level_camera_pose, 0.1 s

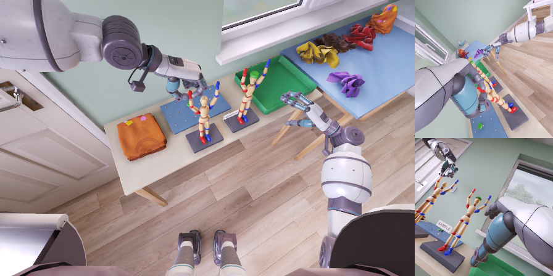R 357 616 469, -66 50 56, -38 -87 33, 119, tips 21 -14 152, 30 130 154, 6 130 154. L -55 444 401, 9 99 7, -94 11 -33, 0, tips 25 -42 133, 28 -68 135, 9 -56 79. Base. Camera 1510, 0 88 47, 100 0 0
R589654367434550556462413533119t500500500i500500500m500500500 L486611350509599507406511467000t500500500i500500500m500500500 B500500500

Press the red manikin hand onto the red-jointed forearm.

L486612350509599507406511467000t500493497i501508496
